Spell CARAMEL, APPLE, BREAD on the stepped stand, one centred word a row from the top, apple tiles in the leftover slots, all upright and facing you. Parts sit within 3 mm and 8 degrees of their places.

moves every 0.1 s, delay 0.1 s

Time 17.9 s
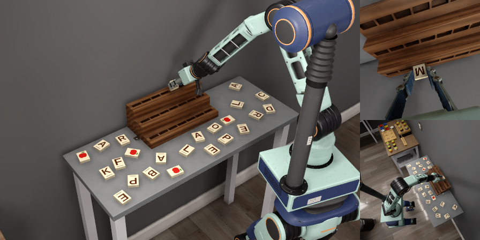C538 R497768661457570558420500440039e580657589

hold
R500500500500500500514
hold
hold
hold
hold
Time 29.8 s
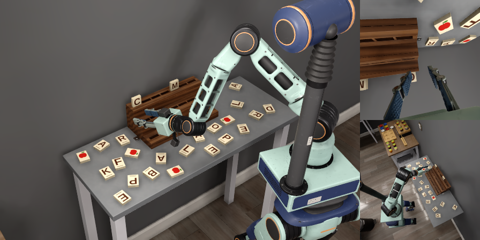C538 R464776610433540562437512423053e551674581

R491523466484482476500
R490522472484482478500
R492518479486484482500
R494512487489488488500
R496507493493492492500e494499488
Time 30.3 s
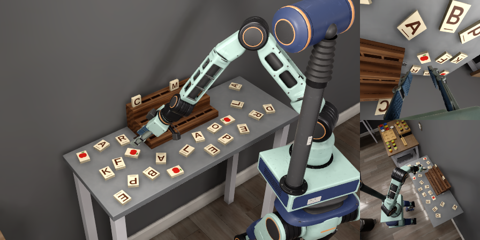C538 R460787595443577527468508406053e557666577

R497505497495494494500e497503502
R498505498496494495500e501506517
R499507499496495495500
R499507498496495496500
R499509499496496497500
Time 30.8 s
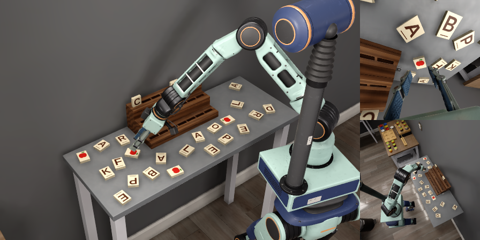C538 R459790593449585514478503402053e556669582

R500509499
R500506499
R500503498500499500500
hold
R500500501
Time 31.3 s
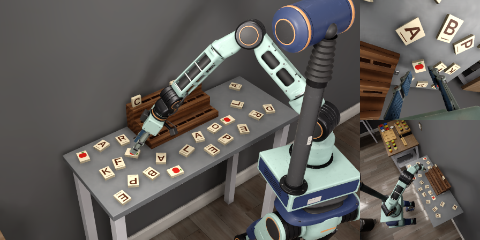C538 R458794593450586510482500402053e556673589

hold
hold
hold
R500506500500503500500
R499512499499505499500
R499515499
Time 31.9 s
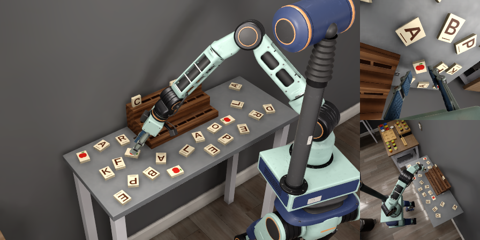C538 R458795593451586511479500402053e556673588

R500515501
R500510500
R500506499
R500503500
hold
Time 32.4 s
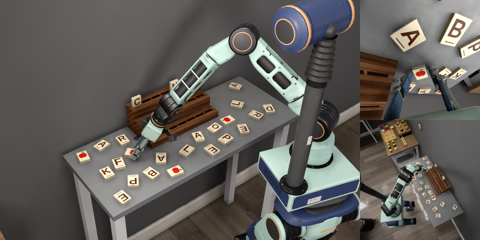C538 R458801592452587511477500403053e552676586

hold
R500500500500500500477
hold
hold
hold
hold
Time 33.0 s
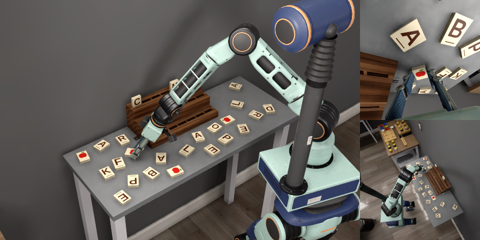C538 R458801593452587511478500403039e551676585

hold
hold
hold
R500494500
R500488500501499500500
R502480501506494500500
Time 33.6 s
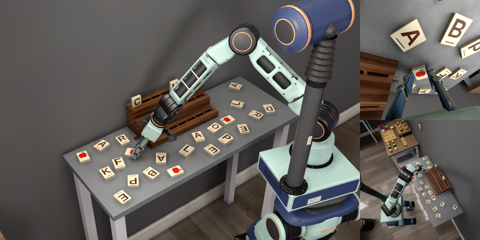C538 R458801593452587511478500403039e552676586

R504476502512488499500
R507478503520479497500
R509483505527473496500
R511487506530471495500e502483465
R512487506532470493500
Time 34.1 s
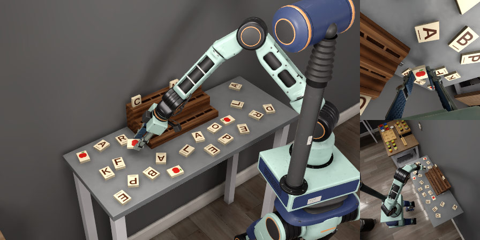C538 R461789594450584521507528404039e557667579

R514487508532471491500
R515489511532472490500
R515490511532473488500
R516491510532474486500
R515493510532475484500
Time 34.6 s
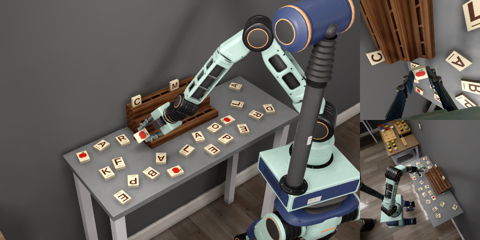C538 R469783599446574540558567454039e559661568

R514495511532476483500
R513497510532477482500
R512499509532478481500
R509502508532479479500
R507504507531481479500
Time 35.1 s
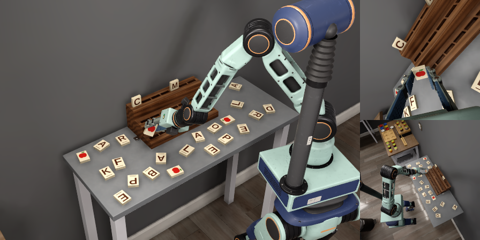C538 R476780604446562557584549526039e557661559

R504507505527484481500
R502509505523488483500
R500511504514493489500
R499511503506497495500
R499507502
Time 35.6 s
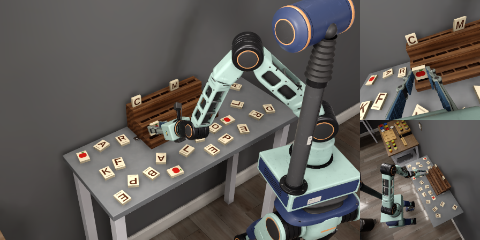C538 R478784607448551569580501560039e549668551

hold
R501500500
hold
hold
hold
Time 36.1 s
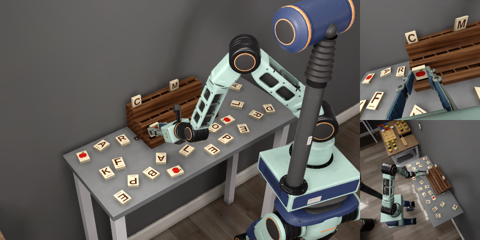C538 R478786607448550569580500560039e547670552

hold
R499501500
R498502500
R498504500500500501500
R499505500
R500505500
R500504500
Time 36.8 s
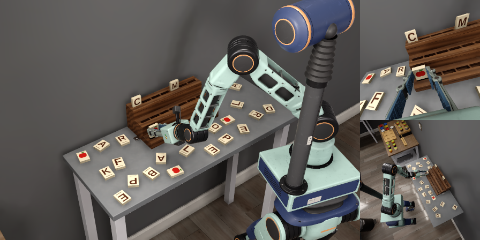C538 R477787607448550569580500560039e546671552

R500504500
R500505500
R500505500
R500506500
R500505500
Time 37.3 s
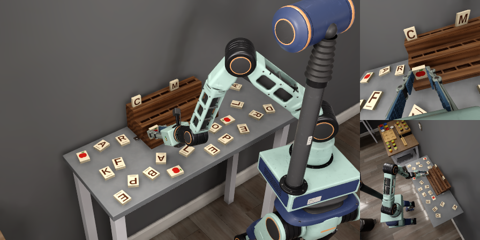C538 R477790608448550569580500560039e544673552

R500505500
R500504500
hold
hold
R500501500500500499514
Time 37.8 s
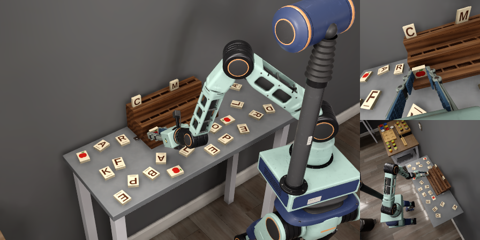C538 R477792608447549569580500560039e543675552

hold
R500501500499500500500
hold
hold
hold
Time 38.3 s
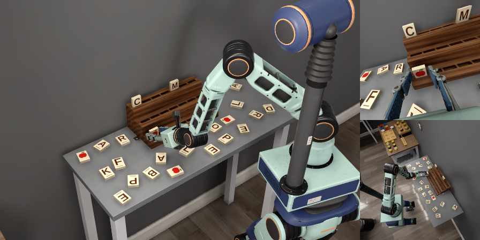C538 R477792608448550569580500560053e543675552

R503496497
R506492492
R508487482499501500500
R508484472498503499500
R500485462496508498500
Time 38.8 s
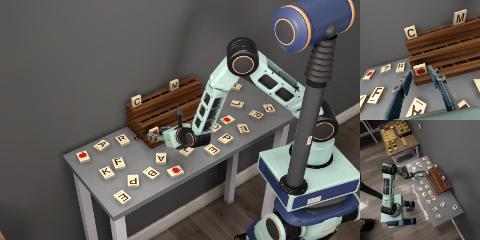C538 R480788602448551569580501559053e546671550

R491490455494512497500
R483496450493513497500
R479499447493512497500
R476503445493512497500
R475505449494512497500
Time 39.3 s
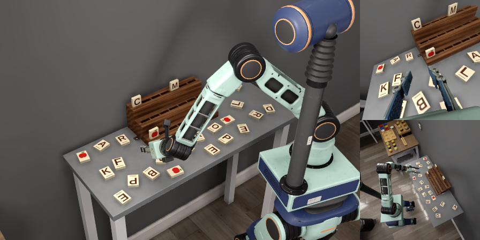C538 R472784576466561571591503542053e548670540

R473508450494514498500
R474510453494514498500
R478512462494514497500
R483513474495513498500
R490514486497508499500
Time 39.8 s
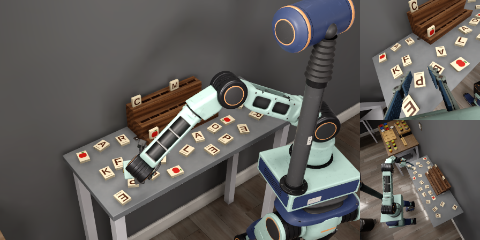C538 R460789552489570570599500516053e535689533

R496512495499503500500
R499506500
R499502501
hold
hold
hold
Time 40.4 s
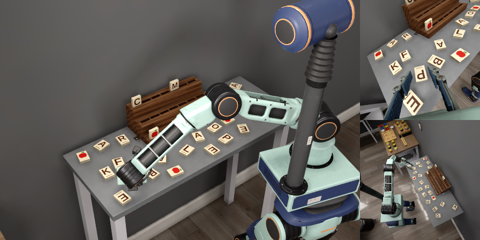C538 R458793550493572569599500511053e532698531

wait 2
R499505500499500500500
R498511499
R498515499
R499515499
R500511500
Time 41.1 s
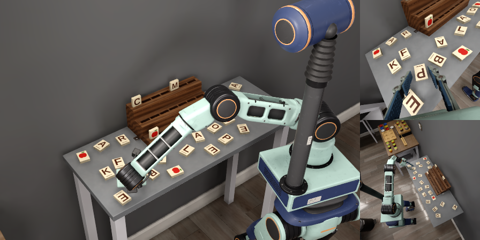C538 R457797549493572569599500511053e531701531

R500507500
R500503500
hold
R500500500500500500477
hold
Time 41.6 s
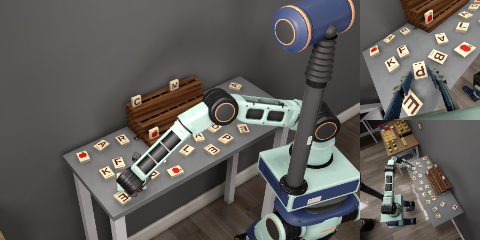C538 R457801549492572569599500511053e530703531

hold
hold
hold
hold
hold
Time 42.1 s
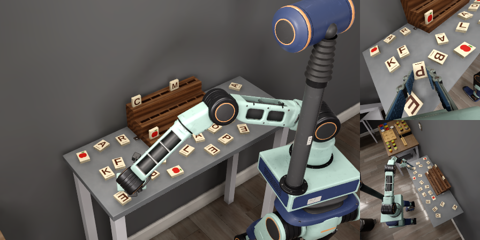C538 R457801549492572569599500511039e530703531

hold
R500494500
R501486501500501501500
R503476507499506507500e508477503
R505470514498511513500e513467506
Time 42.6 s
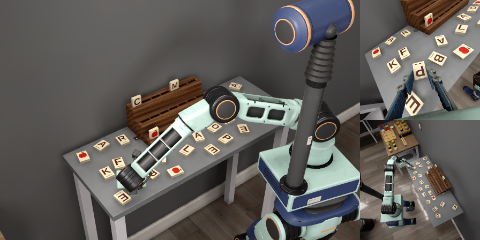C538 R457797550492572569600502509039e531701531

R509469523496518522500e518459510
R513472532494525530500
R515474539493527532500
R517476544493527531500
R518479546492526530500
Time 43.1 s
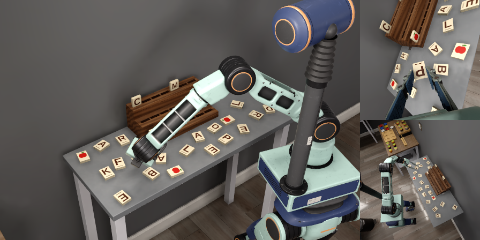C538 R464781566483573566583547470039e541679537

R519480549491526529500
R519482551491524528500e526472512
R519484552491523527500e525476510
R520486553490524527500e523479512
R520487554489525527500e521483513
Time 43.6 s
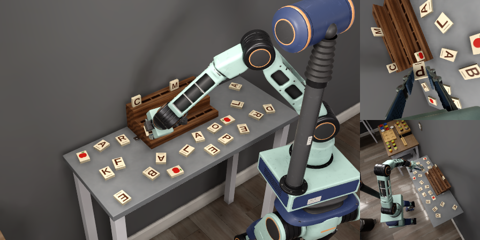C538 R474772593473572564526569433039e555662545

R519490553488525528500e518487511
R519492551487525528500e515490509
R517495546486525528500
R514498539486523526500
R511502531487521523500
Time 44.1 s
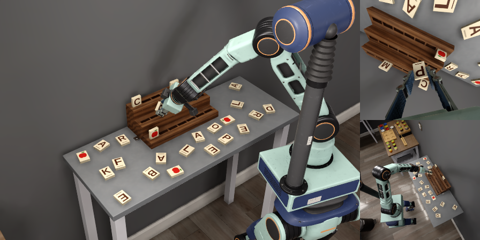C538 R484767620464571560459546421039e564656551

R508503523488519521500
R505504518489517518500
R505506514490515515500
R503508513492513513500
R501509510493510511500
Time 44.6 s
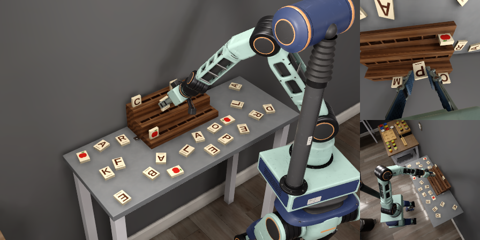C538 R488770632459570558425510434039e564656554

R499509506496506507500
R498509503498502504500
R498506501
hold
hold
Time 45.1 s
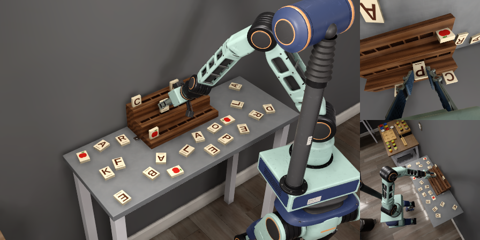C538 R487774634456570557421500439039e563657563

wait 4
R500501500500501500500
R500502500502501500500
R500504500
R500505500501500500500
R500505500
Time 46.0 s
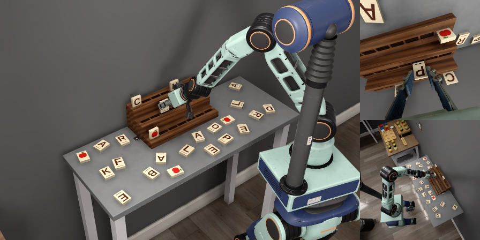C538 R487775634457569558420501440039e562658563

R500505499
R500506499
R500506500
R500506500
R500505500
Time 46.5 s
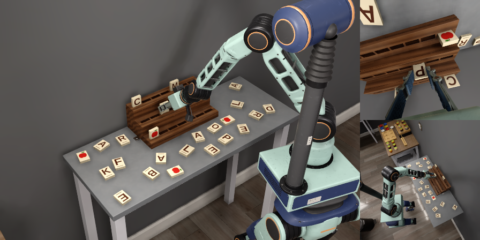C538 R487778634457568559420501440039e561659564

R500504500
hold
hold
R500500500500500500514
hold
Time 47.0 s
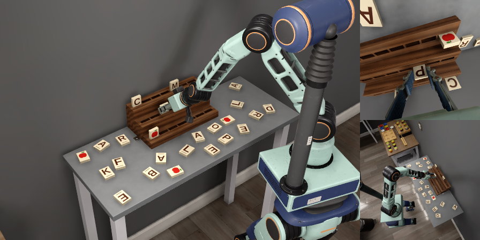C538 R487780634456568559420501440039e560660565

hold
hold
hold
hold
R502496497
R506491494499500500500
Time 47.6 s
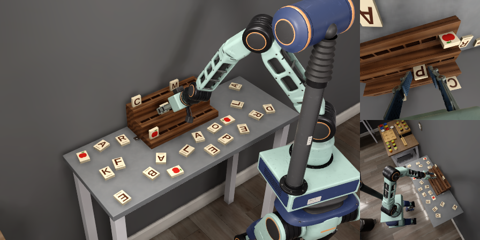C538 R487780634456568559420501440053e560660565

R516484493497497498500
R525482496495493496500
R531487505492489494500
R534495513490486492500
R538500520489485490500
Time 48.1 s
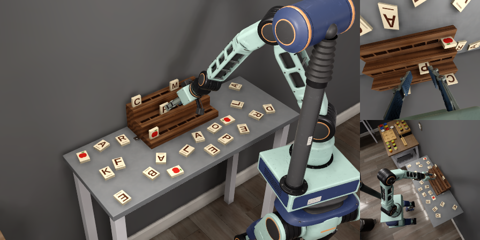C538 R497773632455574549426500432053e573652566

R546503526489484488500e531496532
R550506530489485487500
R554509534490486486500
R552511533491488485500
R552513535491489484500
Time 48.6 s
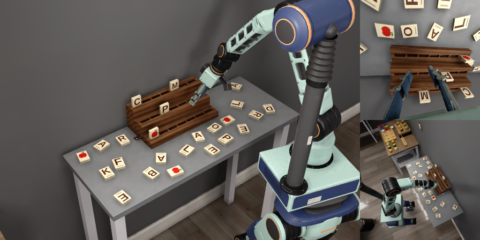C538 R522775646464591522448499415053e586651581

R551515535491491483500
R550516535492492481500
R547517534492493479500
R544519532491494476500
R537519528491496474500
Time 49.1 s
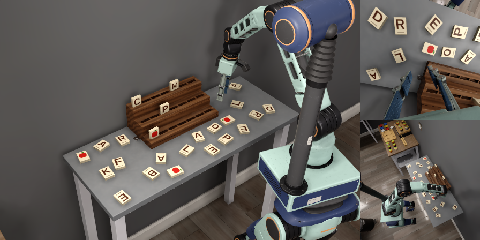C538 R547781663490599503462499407053e580662597

R527518522492499474500
R515517515494501479500
R507516508497501487500
R502513502499500494500
hold
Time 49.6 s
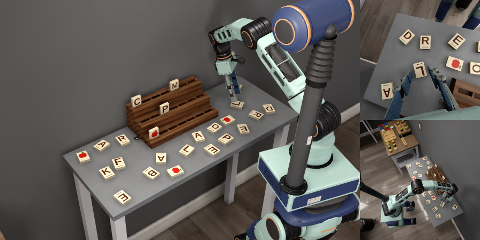C538 R562792675532594487465499406053e566685611

R499502500
hold
hold
hold
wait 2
R499506501
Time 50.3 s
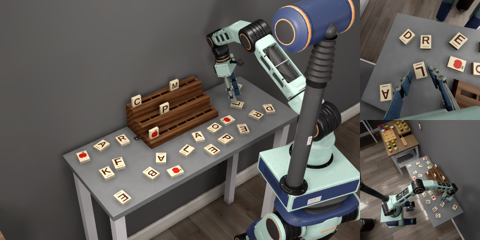C538 R562793675534593488465500406053e565687611

R498512501
R499516501
R500516500
R500512500
R500506500
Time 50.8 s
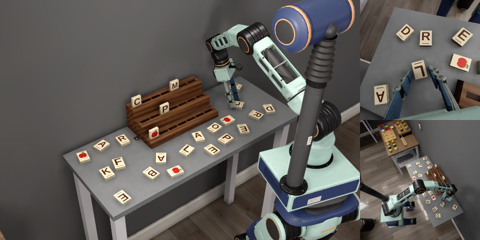C538 R562800676534593487465500406053e563690613

R500503500
R500501500
hold
R500500500500500500477
hold
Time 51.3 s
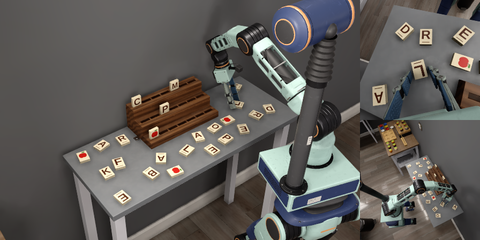C538 R562801676534593488465500406053e563691613

hold
hold
hold
hold
hold
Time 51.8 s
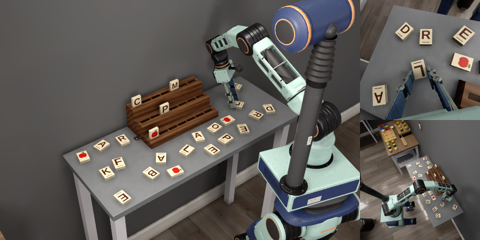C538 R562801676534593488465500406039e563691613

hold
R500494500
R499487500500500501500
R496477500503501505500e512476493
R492469500506502511500e518462485
R486464498511504518500e525449475
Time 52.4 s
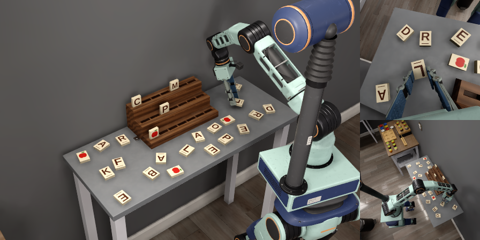C538 R561796676531594489465501406039e565686612

R478465498515506524500
R472466498517508526500
R467467498517509526500
R463468498517509525500
R460468499517509525500
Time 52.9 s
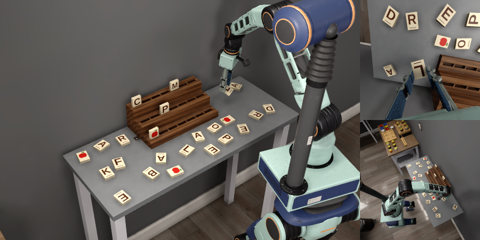C538 R548777675489598515452508413039e581660596

R462471499517509524500
R464476500516509523500
R474484500512507517500
R483490501509506512500
R486494500507504511500
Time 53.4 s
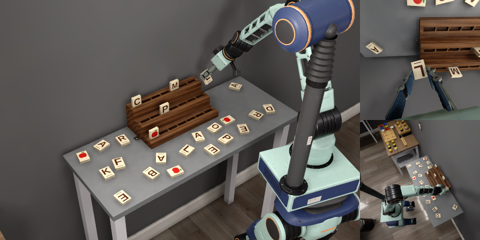C538 R530764674458578547435510425039e597651588

R486493500508504512500
R484491502510505515500e541522537
R480493501513507518500
R480496501514507519500
R483501501513506518500
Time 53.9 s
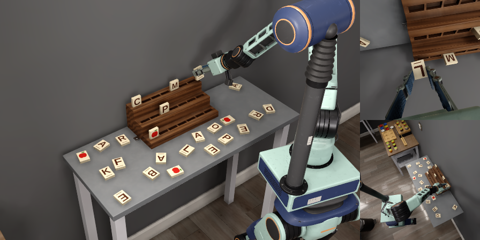C538 R522761674448557564425506434039e616659605

R488506501510504513500
R492510501505502507500
R495511501502501503500
hold
hold
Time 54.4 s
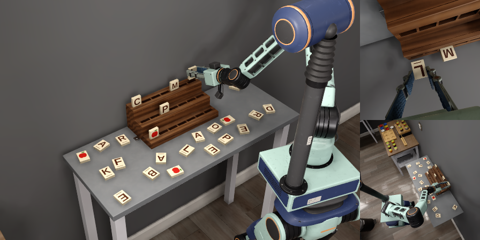C538 R517764675444536575420500440039e617676621

R500501500
hold
hold
R500500500
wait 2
R500500500500499500500
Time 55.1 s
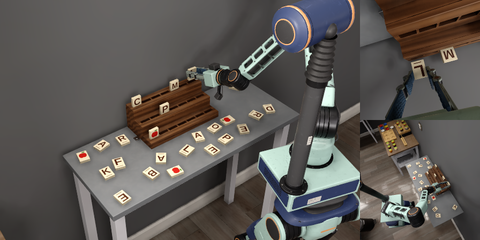C538 R517764675444536575420500440039e617677622

R499502499500499499500
R499504499499499499500
R499505500
R500505500
R500505500
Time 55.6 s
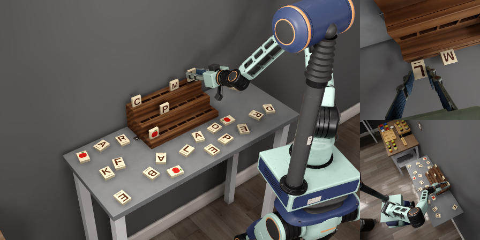C538 R516766675443537574421500439039e617677622

R500505500
R500505500
R500506500
R500506500
R500505500
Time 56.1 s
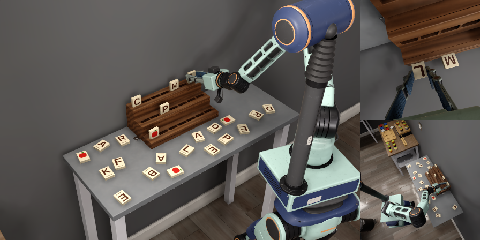C538 R516769675443537574421500439039e617680624

R500505500
R500504500
hold
R500501500
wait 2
R500501500500500500514
